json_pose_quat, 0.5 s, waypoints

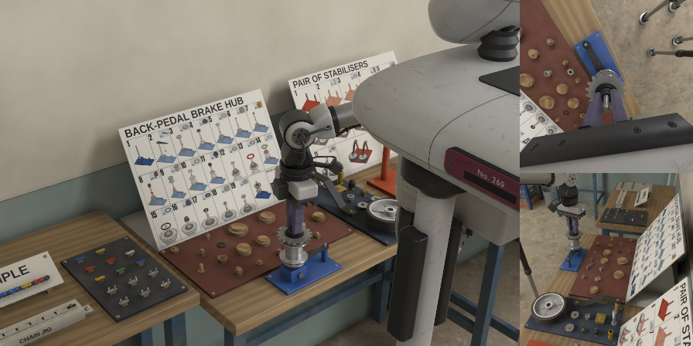R 606 10 133, 0 0 -100, -99 17 0, 16. Camera -442 791 948, 74 -49 -47, -55 -84 1
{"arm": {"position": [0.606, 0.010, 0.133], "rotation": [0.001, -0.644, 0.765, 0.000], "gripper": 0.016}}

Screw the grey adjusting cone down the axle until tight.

{"arm": {"rotation": [0.001, -0.686, 0.728, 0.000], "gripper": 0.031}}
